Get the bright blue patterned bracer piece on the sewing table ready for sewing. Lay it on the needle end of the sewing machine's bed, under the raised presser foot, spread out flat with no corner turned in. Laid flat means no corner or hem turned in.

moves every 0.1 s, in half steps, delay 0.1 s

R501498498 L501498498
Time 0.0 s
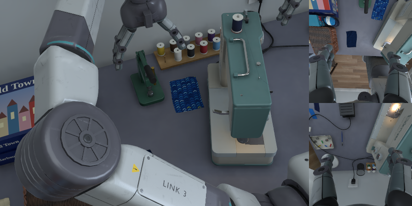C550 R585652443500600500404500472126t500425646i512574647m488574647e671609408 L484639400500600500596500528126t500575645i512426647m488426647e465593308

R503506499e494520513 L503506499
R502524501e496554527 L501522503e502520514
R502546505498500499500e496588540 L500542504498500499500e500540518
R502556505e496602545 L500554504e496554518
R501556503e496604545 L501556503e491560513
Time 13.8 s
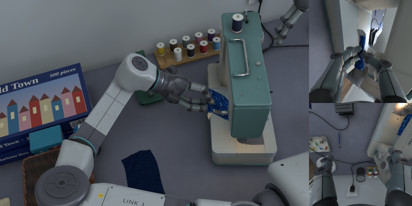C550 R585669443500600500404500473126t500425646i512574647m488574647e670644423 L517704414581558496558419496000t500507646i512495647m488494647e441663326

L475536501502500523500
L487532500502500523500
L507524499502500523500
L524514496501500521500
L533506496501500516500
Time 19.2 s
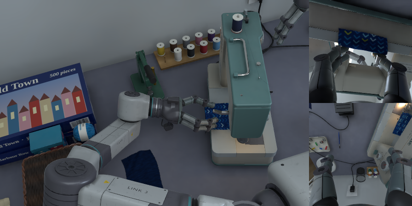C550 R585669443500600500404500473126t500425646i512574647m488574647e670644423 L521715413598519494503514599055t500537646i512464647m488464646e442664332

L505504498
L515506496
L528506494
L534504490
L534504486
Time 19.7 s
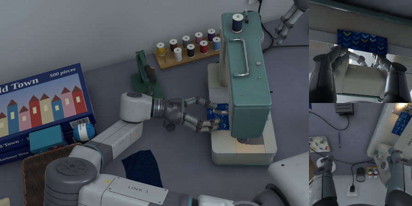C550 R585668443500600500404500473126t500425646i512574647m488574647e670644423 L523716413598519494503513599055t500536645i512464647m488464646e442664332

L529504478t500501500i500501499
L523504471
L514504467i500501500
L508502466
L504504464
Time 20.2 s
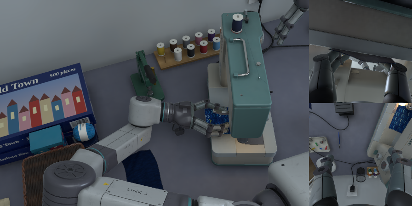C550 R585669443500600500404500473126t500425646i512574647m488574647e670644423 L529716408598519494503513599055t500537645i512465646m488464646e441665330

L501504462
L501504462
L503504463
L509504469i500499500
L518504473i500498501
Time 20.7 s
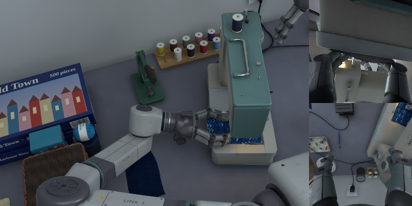C550 R585669443500600500404500473126t500425646i512574647m488574647e670644423 L530716399598519494503513599055t500537645i512466646m488464646e440666321

L527502478t500499500
L531504482
L534504486
L534502490
L526502493
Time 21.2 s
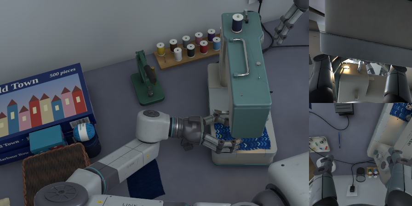C550 R585669443500600500404500473126t500425646i512574647m488574647e670644423 L535716395598519494503514599055t500536645i512464647m488464646e439666320

hold
hold
Li500501500
L501494498t500501501
L504476497
L502458496
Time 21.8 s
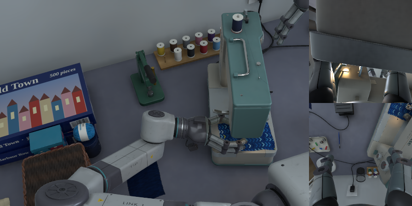C550 R585669443500600500404500473126t500425646i512574647m488574647e670644423 L538716394598519494503514599055t500536645i512464647m488464646e439666320

L492460498
L480476499t500500499
L470492501
L468500502
L480512499
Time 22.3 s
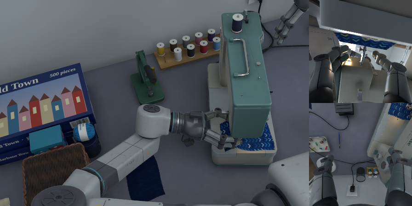C550 R585668443500600500404500473126t500425646i512574647m488574647e670644423 L534709395598519494503513599055t500537646i512464647m488464646e439665316

L492522498
L501526498
L503524499
L504522497
L504518497
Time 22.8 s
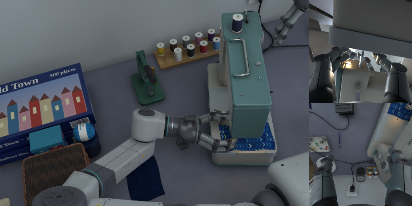C550 R585669443500600500404500473126t500425646i512574647m488574647e670644423 L532715395598519494503514599055t500537645i512464647m488464646e439666317

L503510499
hold
hold
Lt500500501i500501500
L502504496
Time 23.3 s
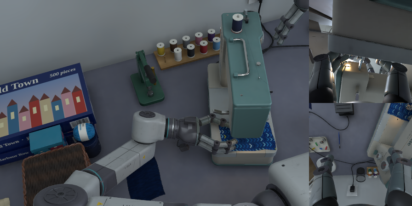C550 R585669443500600500404500473126t500425646i512574647m488574647e670644423 L532716395598519494504514599055t500536645i512464647m488464646e439666318

L502482496t500501501
L499460497503500504500
L489450499504502511500
L475456501504506520500
L459464506503510526500
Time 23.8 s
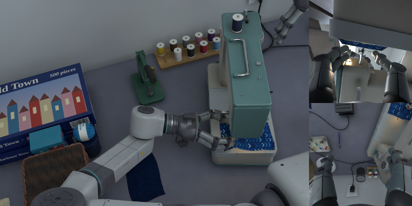C550 R585669443500600500404500473126t500425646i512574647m488574647e670644423 L531710395597522494503513599055t500537646i512464647m488464646e439665315

L447468512504512529500
L440462517505512531500
L440454517504512529500e506468519
L445454515504510524500
L458462513502508519500
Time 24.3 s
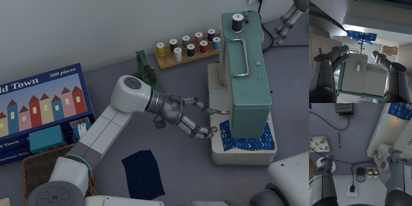C550 R585669443500600500404500473126t500425646i512574647m488574647e670644423 L517701398588546487509511599055t500537646i512465647m488464646e440657315

L476474508501504512500
L495488502500502504500
hold
hold
hold
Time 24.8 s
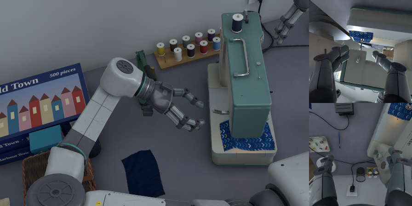C550 R585669443500600500404500473126t500425646i512574647m488574647e670644423 L510697400583554484512511599055t500537646i512465647m488464646e441654317

L502498496
hold
hold
hold
hold
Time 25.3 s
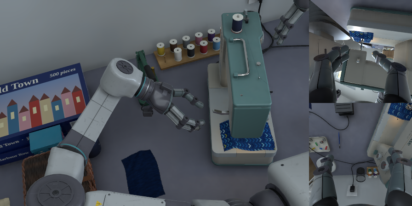C550 R585668443500600500404500473126t500425646i512574647m488574647e670644423 L510697400583553484512511599055t500537646i512465647m488464646e441654316

hold
hold
hold
hold
hold
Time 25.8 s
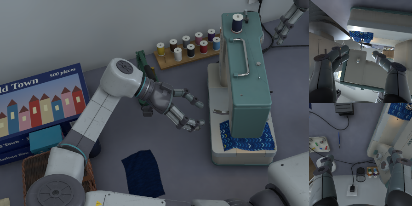C550 R585669443500600500404500473126t500425646i512574647m488574647e670644423 L510697400583553484512511599055t500537646i512465647m488464646e441654316

done
